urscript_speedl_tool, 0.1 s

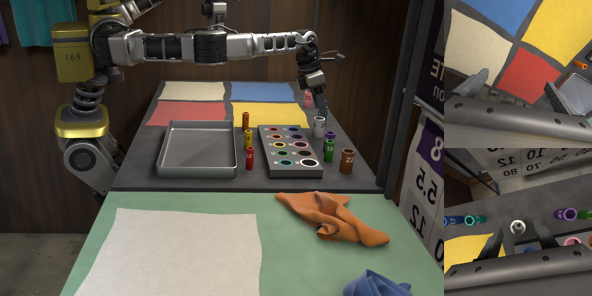R 302 413 1187, 34 94 0, 1 0 -100, 60. L -20 264 1487, 0 100 0, 27 0 -96, 110. Base. Camera 507, 1 42 91, 100 -1 0

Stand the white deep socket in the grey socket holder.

speedl(in_tool([0.006, -0.006, 0.000, 0.00, 0.00, 0.00]), a=5) # right
rq_move(116) # right
speedl(in_tool([0.000, 0.000, 0.000, 0.00, 0.00, 0.00]), a=5) # left
rq_move(0) # left
set_base([0.000, 0.000, 0.00])
